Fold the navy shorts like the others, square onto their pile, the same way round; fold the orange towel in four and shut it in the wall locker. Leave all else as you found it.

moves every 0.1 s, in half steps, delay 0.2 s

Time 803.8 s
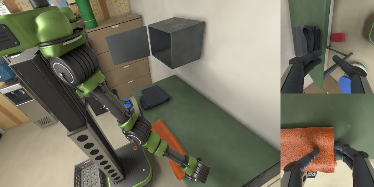C539 R531729325498600506536506407038t500471645i512526647m488527647e475625335 L437717470565572526433570474027t500522646i512479647m488479646e340620447

R496502509t500504500i500494500m500495500
R494502508t500504500i500494500m500495500
R496502509t500504501i500494500m500495500
R496502509t500504501i500494500m500495500
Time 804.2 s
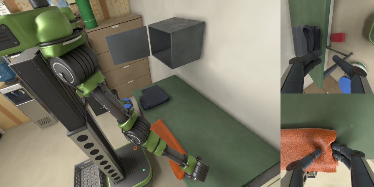C539 R531729327498600506536506407028t500476645i512520647m488522647e474626336 L437717470565572526433570474027t500522646i512479647m488479646e340620447

R495502511t500504501i500494500m500494500
R493504510t500505500i500494500m500494500
R494504508t500505500i500493500m500494500
R495504506t500505500i500493499m500494499
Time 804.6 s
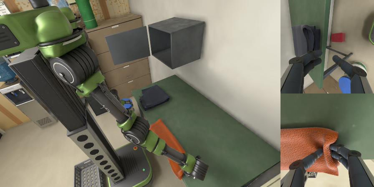C539 R531729328498600506536507407017t500481646i512514647m488516647e473626337 L437717470565572526433570474027t500522646i512479647m488479646e340620447

Rt500502500i500492499m500494499
Rt500499500i500491498m500493499
Ri500496498
Rm500493499
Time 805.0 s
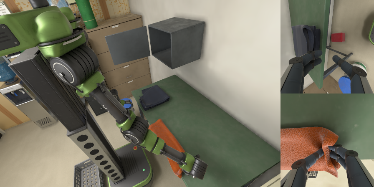C539 R530729329498600506536506407009t500485646i512510648m488512647e472627338 L437717470565572526433570474027t500522646i512479647m488479646e340620447

Rm500493499
Rm500493499
Rt500505499i500494498m500494498
Rt500515494i500486494m500487493
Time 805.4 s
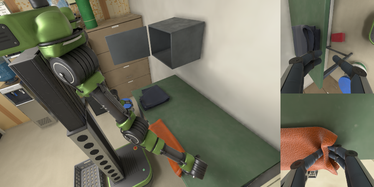C539 R530729329498600506536506407009t500483646i512509647m488508648e472627338 L437717470565572526433570474027t500522646i512479647m488479646e340620447

Rt500524488i500480490m500480489
Rt500526486i500478488m500478488
Rt500525487i500479489m500479489
hold
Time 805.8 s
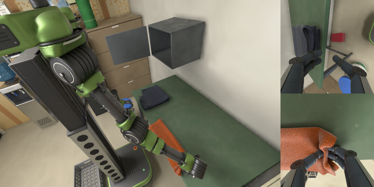C539 R530729329498600506536507407005t500485644i512506646m488507647e472627338 L437717470565572526433570474027t500522646i512479647m488479646e340620447

Rt500524488
R497500500
R497494500498500499500
R496484502497500498500
R495474504496500495500
R495464506495500494500
R494460508494500491500
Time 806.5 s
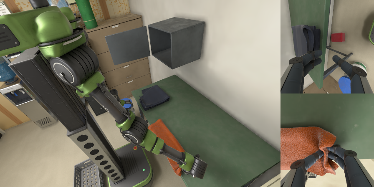C539 R530728329499600506536506407004t500485644i512506646m488507647e470628339 L437717470565572526433570474027t500522646i512479647m488479646e340620447

R492456514494500491500
R490456520494500488500
R488456526494500488500
R485456534494500488500
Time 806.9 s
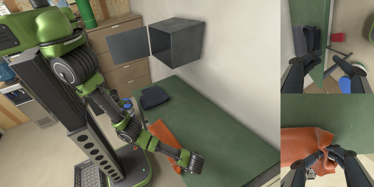C539 R529721331504600502537501407004t500485644i512505646m488507647e459633344 L437717470565572526433570474027t500522646i512479647m488479646e340620447

R484456543494500488500
R481456550494500488500
R481458550494500488500
R482466541495500489500
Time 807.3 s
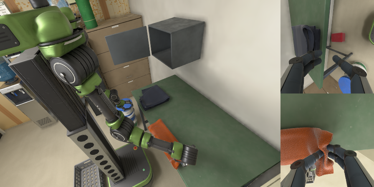C539 R528715336510600499537495407004t500485644i512505646m488507647e451635348 L437717470565572526433570474027t500522646i512479647m488479646e340620447

R486476529496500492500
hold
R498494506
hold
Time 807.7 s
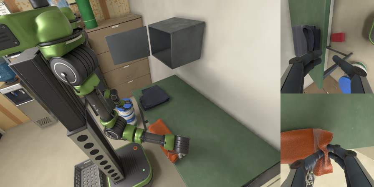C539 R525709343516599496536490407004t500486644i512505646m488507647e441636352 L437717470565572526433570474027t500522646i512479647m488479646e340620447

hold
hold
hold
hold
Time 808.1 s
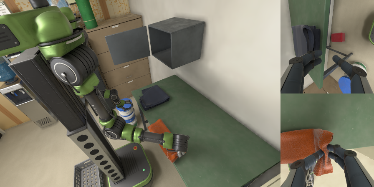C539 R525708344517598495536489407004t500486644i512505646m488507647e440636353 L437717470565572526433570474027t500522646i512479647m488479646e340620447

R497500500
hold
R497500500
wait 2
R496494505
R495488511500500497500
R490476520496500495500
R486466529496500492500
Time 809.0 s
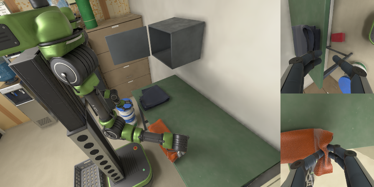C539 R524708344517598495536489407004t500486644i512505646m488507647e440636353 L437717470565572526433570474027t500522646i512479647m488479646e340620447

R481456543493498490500
R477452552493498490500
R476452559490498490500
R475454561490500490500
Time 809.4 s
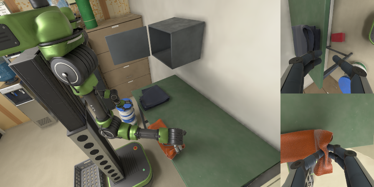C539 R522701351522597492536484408004t500486644i512506646m488507647e431637355 L437717470565572526433570474027t500522646i512479647m488479646e340620447

R475460561489500492500
R475468561489500492500
R475474561489498492500
R475480561487498491500
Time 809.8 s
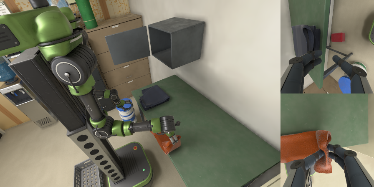C539 R518695359526595486535477409004t500486644i512506646m488508647e425636355 L437717470565572526433570474027t500522646i512479647m488479646e340620447

R475486561486500492500
R476494559486500495500
R476502559486500495500
R476510559485500497500
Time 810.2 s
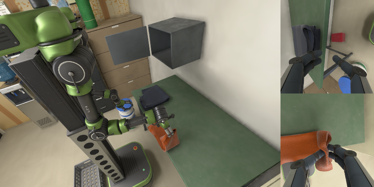C539 R514692370531593478534468412004t500486643i512506647m488508647e419635352 L437717470565572526433570474027t500522646i512479647m488479646e340620447

R475520561484502498500
R475530561483502500500
R478538561483504500500
R478544561482504501500
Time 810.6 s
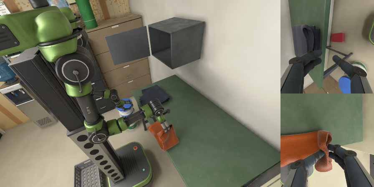C539 R510694380532590470533459415004t500486643i512506647m488508648e418635348 L437717470565572526433570474027t500522646i512479647m488479646e340620447

R479546559482504501500
R477548558482504501500
R477546558482504501500
R477544558482504501500
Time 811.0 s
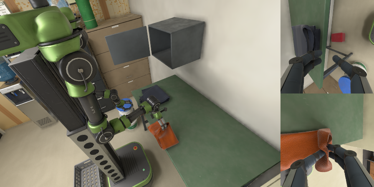C539 R506702391531585458531449420003t500487643i512506647m488508648e426636349 L437717470565572526433570474027t500522646i512479647m488479646e340620447

R479544556483506503500
R480544555483506503500
R478546553483506503500
R479544552483506503500
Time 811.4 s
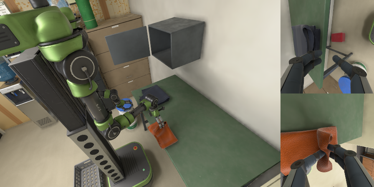C539 R503709399529581449529442424003t500487643i512506647m488508648e432637353 L437717470565572526433570474027t500522646i512479647m488479646e340620447

R484540545486506502500
R487534538489504502500
R488526526492504501500t500521490
R493518517
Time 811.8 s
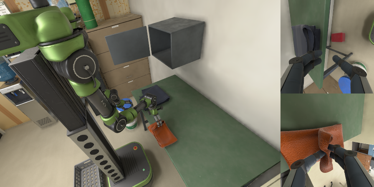C539 R500717408525575439527434430003t500488643i512506647m488509648e441636364 L437717470565572526433570473027t500522646i512479647m488479646e340620447

hold
hold
R498500499
hold
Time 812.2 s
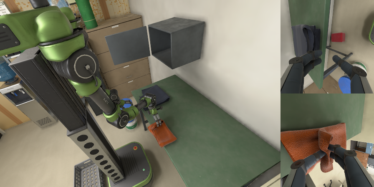C539 R499719411525574438527433431003t500488643i512506647m488509648e443635367 L437717470565572526433570474027t500522646i512479647m488479646e340620447

hold
R498502503496500499500
R496506509492500497500
R494510515488500496500
R491512519486500495500
R490514520485500494500
